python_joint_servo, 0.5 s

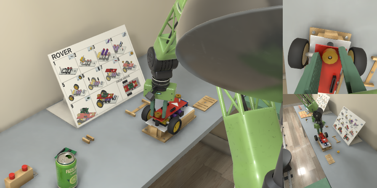R joints 0 37 108 0 36 33, 813 -1 886, 0 0 -100, 55 83 0, 32. Torso joints 570. Base. Camera -384 533 1794, 79 -31 -53, -34 -94 4
arm.servo_j([0.003, 0.640, 1.883, 0.008, 0.623, 0.576])
arm.gripper.move(0.032)
torso.move(0.570)
base.move(0.000, 0.000, 0.000)

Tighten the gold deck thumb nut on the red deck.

arm.servo_j([0.002, 0.641, 1.882, 0.000, 0.625, -0.231])
